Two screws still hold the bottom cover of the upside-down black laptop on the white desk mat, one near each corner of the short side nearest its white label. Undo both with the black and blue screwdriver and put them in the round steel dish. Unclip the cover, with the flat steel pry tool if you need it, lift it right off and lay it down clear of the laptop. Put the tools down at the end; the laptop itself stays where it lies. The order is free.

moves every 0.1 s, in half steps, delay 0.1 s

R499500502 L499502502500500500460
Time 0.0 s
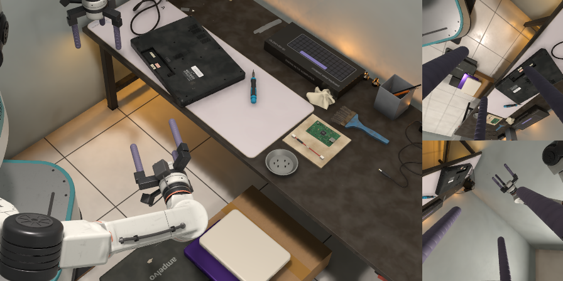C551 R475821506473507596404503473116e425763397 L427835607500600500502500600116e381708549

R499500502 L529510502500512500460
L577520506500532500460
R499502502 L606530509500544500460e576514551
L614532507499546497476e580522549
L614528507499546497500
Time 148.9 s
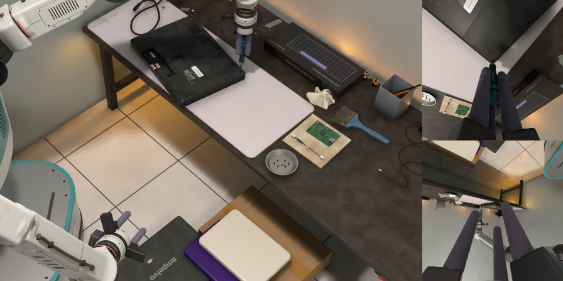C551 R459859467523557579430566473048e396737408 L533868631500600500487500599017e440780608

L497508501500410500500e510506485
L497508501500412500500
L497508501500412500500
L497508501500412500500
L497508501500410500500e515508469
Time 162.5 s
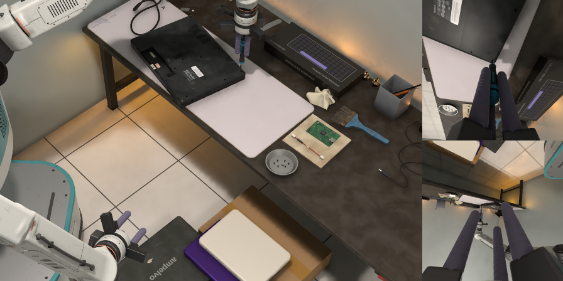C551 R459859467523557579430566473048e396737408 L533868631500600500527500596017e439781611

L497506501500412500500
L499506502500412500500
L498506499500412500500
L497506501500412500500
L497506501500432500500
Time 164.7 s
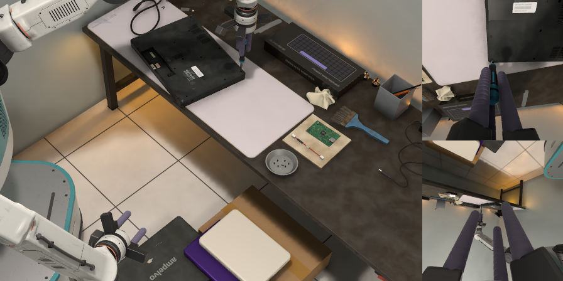C551 R459859467523557579430566473048e395737408 L533866631500600500430500571017e440778606

L498490499
L498492499
hold
hold
hold
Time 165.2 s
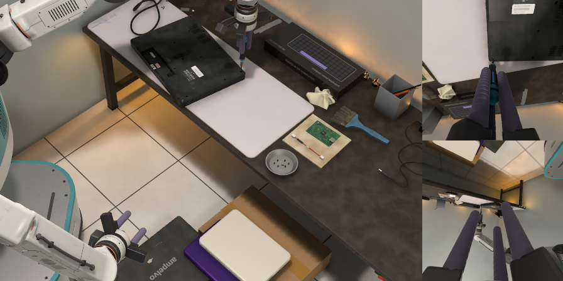C551 R459859467523557579430566473048e395737408 L533864631500600500430500571017e440777605

L495480490
L497460472499502497500e489470495
L503464440499506490500
L508486413498512485500
L515498395499514480500
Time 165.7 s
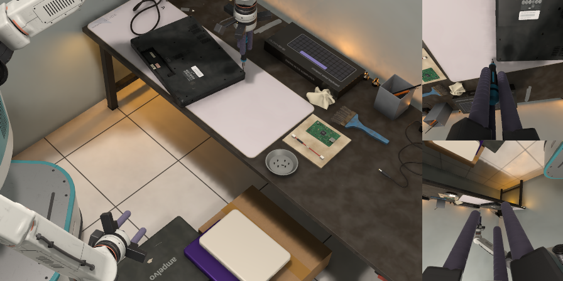C551 R459859467523557579430566473048e396737408 L534858618507600500433505574017e436766602

L521498390497514479500
L522500388497516479500
L522502388499516480500
L519502389500514478500
L520502387500514478500
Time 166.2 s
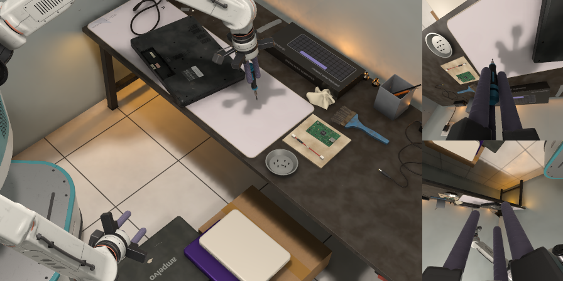C551 R459859467523557579430566473048e396737408 L539858590524597497445516582017e434757593

L521502390501514479500
L521504390501514479500
L522504388501512479500
L522504391501512479500
L521518404503512481500e512514444
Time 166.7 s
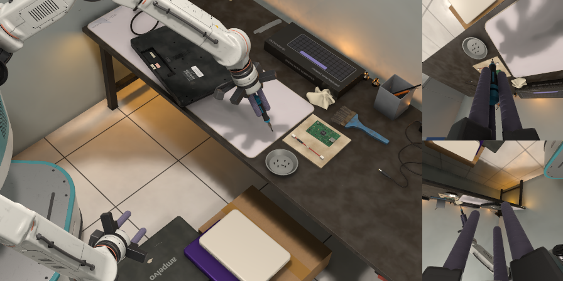C551 R459859467523557579430566473048e396737408 L545859559542591494460524588017e433753578

L521532423501508484500
L517548454499504490500
L515556484
L508542498498500499500
hold
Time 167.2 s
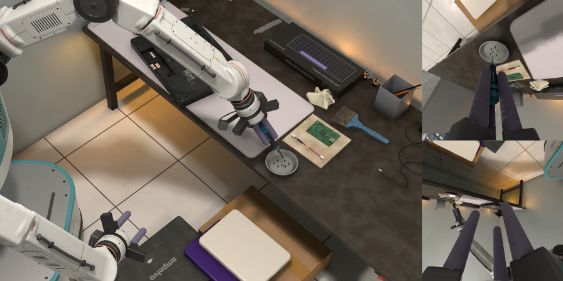C551 R459859467523557579430566473048e396737408 L551871545550587493467527591017e438760566

hold
L498500503
hold
hold
L499498502
hold
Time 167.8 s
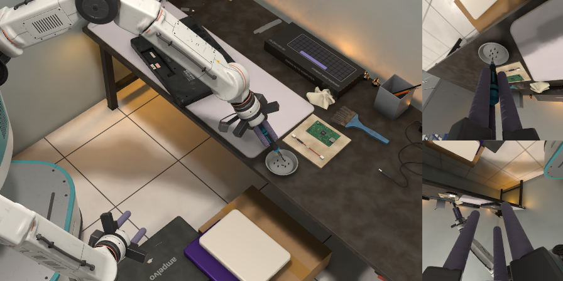C551 R459859467523557579430566473048e396737408 L551871545550586493467527590017e438760566

L499498502
hold
L499500502
hold
L498506503
L495520504
L492532505
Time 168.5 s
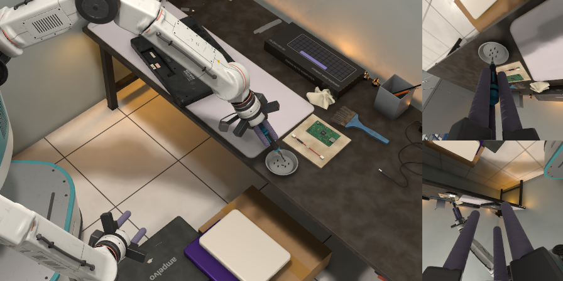C551 R459859467523557579430566473048e396737408 L551871545550586493467527590017e439761567

L495528504
L496518502
L496510500
L493506500
L491502503
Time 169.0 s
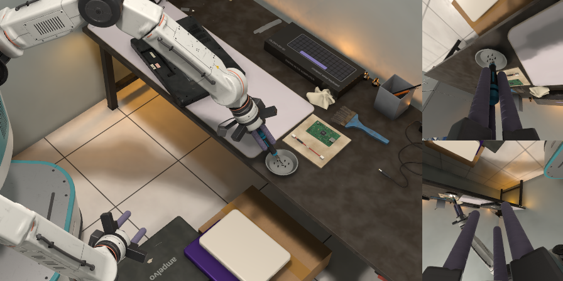C551 R459859467523557579430566473048e396737408 L550876545550586493467527590017e440763566

L489496502
L492486502
L496474502
L499466502
L497468501
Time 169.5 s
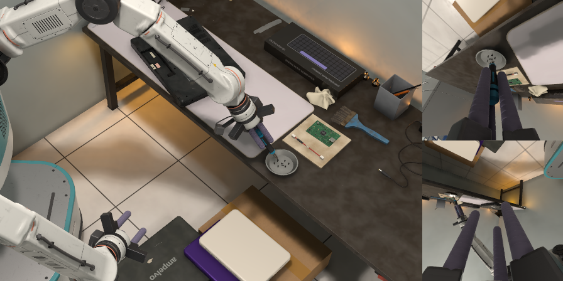C551 R459859467523557579430566473048e396737408 L548873546550586493467527590017e438759567

L497482501
hold
hold
hold
hold
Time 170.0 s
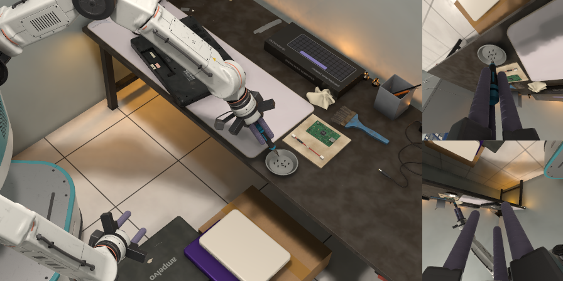C551 R459859467523557579430566473048e396737408 L548870546550587493467527590017e437758567

Le504508486
hold
Le502506475
hold
Le501506472
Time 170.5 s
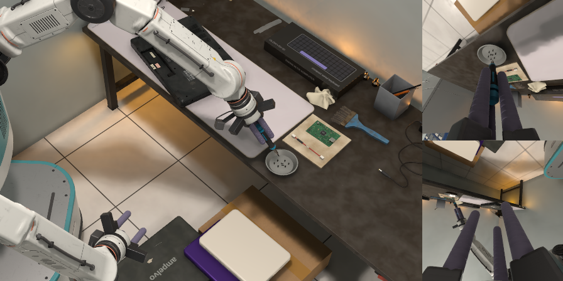C551 R459859467523557579430566473048e396737408 L548870546550586492467527590017e436758563

hold
Le501508472
hold
Le501510472
L498500503498496499500
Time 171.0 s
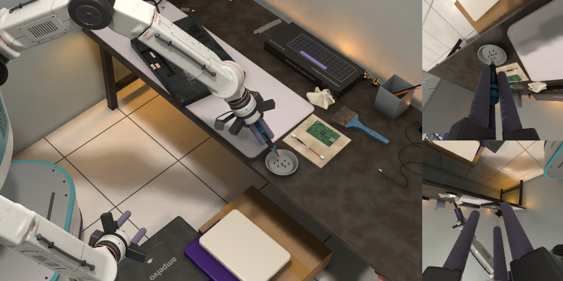C551 R459859467523557579430566473048e396737408 L548870546550587493467527590017e436758559

L489500517493476493500
L477502535487452487500
L470502543481442481500
L470504547481442478500
L470504547477444476500
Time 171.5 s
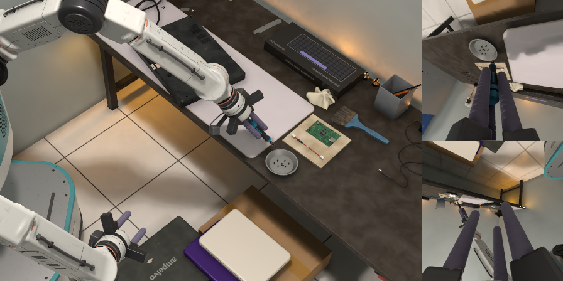C551 R459858467523557579430566473048e396737408 L542870554561579504439544566017e430754549

L469504544476444475500
L469504544474446474500e496494502
L469504544473448471500e504494527
L470504547470450469500e511496543
L471504545469452466500e515502547
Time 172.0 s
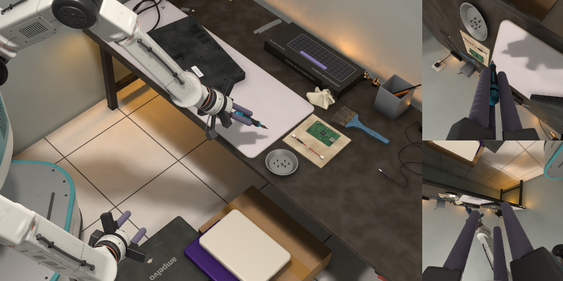C551 R459858467523557579430566473048e396737408 L534871566574564520433572516017e429750554

L469504544469454466500e516508549
L469504544469456463500e518514542
L471502545467460460500e521520537
L471504545467462460500
L469502544465464458500
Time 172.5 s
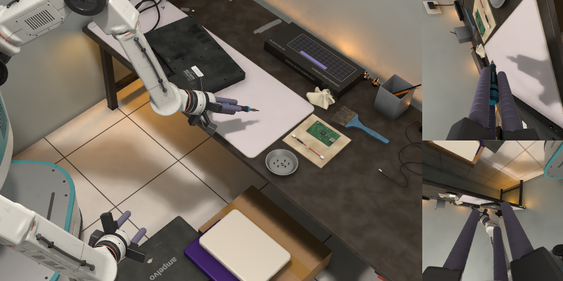C551 R459858467523557579430566473048e396737408 L527871577582547533460588473017e432752564

L469502544464466456500
L471502545465468454500
L469506544464470453500e528542508
L471506541465472451500e528546504
L475506539465476451500e528550504
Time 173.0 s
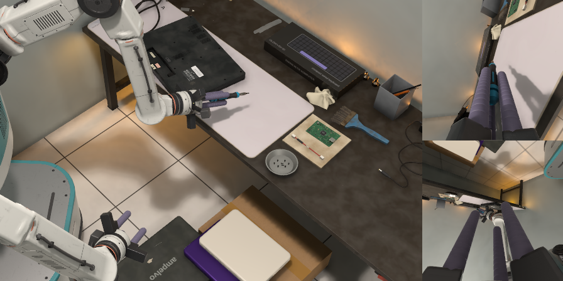C551 R459859467523557579430566473048e396737408 L518872590585524547515575435017e440763572

L477510535465480451500e528554501
L478518531470484454500
L481540526482490472500
L485562519495496490500
L492562512
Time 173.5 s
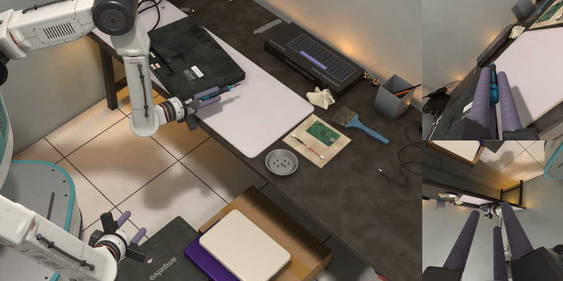C551 R459858467523557579430566473048e396737408 L513881598584508554543550425017e447779572

L498552503
L497540501
L497532501
L500520500
L500508500
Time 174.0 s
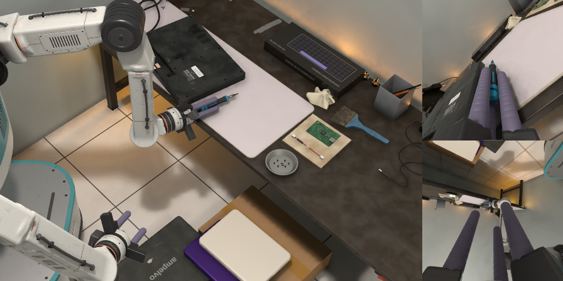C551 R459859467523557579430566473048e396737408 L513891598584508554543550425017e450787571

hold
hold
hold
L499502502498500499516
hold
L500500500500500500500
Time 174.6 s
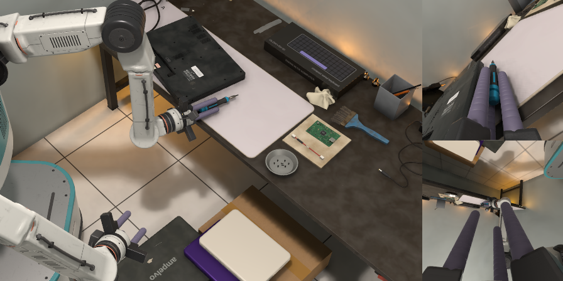C551 R459859467523557579430566473048e396737408 L513891598584509554543550425029e450788571

L499502502
hold
hold
L499468502
L498432503500500500540e482436503
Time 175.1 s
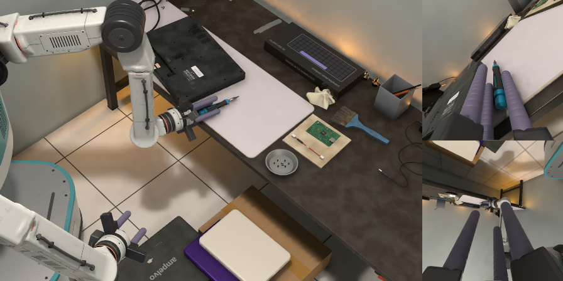C551 R459859467523557579430566473048e396737408 L513888598584509554543550425033e449786571

L492418509500500500540
L479428522500500500540
L459452550499500502540
L439476573499500502537
L428492582499500502500
